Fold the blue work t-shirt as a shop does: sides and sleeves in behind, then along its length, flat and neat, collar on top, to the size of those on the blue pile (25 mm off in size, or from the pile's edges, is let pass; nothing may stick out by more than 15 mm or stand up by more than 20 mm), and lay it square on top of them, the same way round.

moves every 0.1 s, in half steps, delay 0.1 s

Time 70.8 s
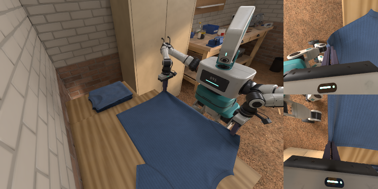C540 R546676473500600500415500447003e554607548 L633676361500600500415500447004e703591340

L500500500
hold
hold
hold
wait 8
R496498498 L496492498
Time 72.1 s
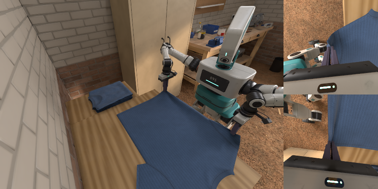C540 R546676473500600500415500447003e554607548 L633676361500600500415500447004e703591340

R495496497 L494484495
R493494496 L488480492
R489492495 L485476490
R486490493503500499500 L481472488
R487490491504500497500 L478472486
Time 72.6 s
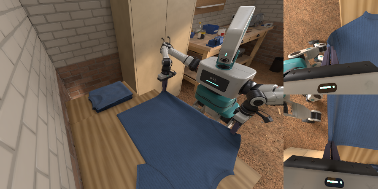C540 R543674472501600500415501447003e553605546 L630670359500600500415500447004e701588341

R485492490502500496500 L474472485
R483492489502500496500 L469472482
R481494488502500496500 L463474479
R478496486503500495500 L461478476
R476498486505500491500 L456482471
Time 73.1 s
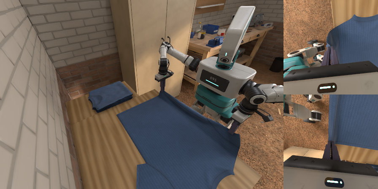C540 R539672469505600503415506447003e550603540 L621663354501600500415501447004e694583342

R474498485507500490500 L449484467
R472498484508500488500 L444486465
R473498482508500488500 L442488464
R473500482509500487500 L442496464e447500493
R474502485511500483500 L443502466e446518482
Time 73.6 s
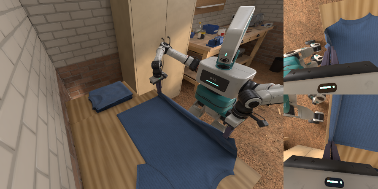C540 R531672464516598510417520448003e545600528 L606659344501600500415501447004e680580342

R474508485512500481500 L445514467501500498500e443532475
R474512485512500481500 L447526467503500495500e437534479
R476514486512500481500 L451534468505500494500e436536481
R480516487512500481500 L454536472505500494500e437534486
R482516491511500483500 L463536476504500493500e445528494
